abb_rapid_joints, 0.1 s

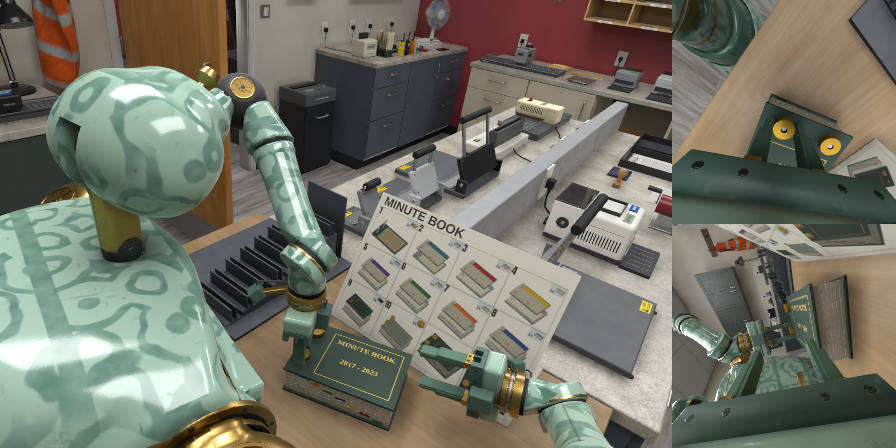R joints 85 32 -111 62 -31 97 -57, 475 -92 118, -42 89 -16, 8 -14 -99, 60. L joints 125 14 -133 125 -96 54 -148, 339 85 77, -1 0 -100, 75 66 0, 29. Torso joints 368. Base. Camera -22 -406 715, 55 66 -51, 79 -60 8
T_ROB_R: MoveAbsJ [84.8,31.8,-111.1,61.9,-30.8,97.1,-57.1], vmax, fine, tool0;
T_ROB_R: g_MoveTo 59.8;
T_ROB_L: MoveAbsJ [124.9,14.4,-133.3,124.6,-95.8,54.3,-147.8], vmax, fine, tool0;
T_ROB_L: g_MoveTo 28.8;
Set_torso [367.9];
Set_base [0.0,0.0,0.0];

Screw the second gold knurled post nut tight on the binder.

T_ROB_R: MoveAbsJ [84.8,31.7,-111.1,61.8,-30.8,97.1,-57.1], vmax, fine, tool0;
T_ROB_L: MoveAbsJ [125.6,13.7,-134.0,124.6,-95.1,53.2,-158.8], vmax, fine, tool0;
T_ROB_L: g_MoveTo 25.7;
Set_base [-0.1,0.0,0.0];
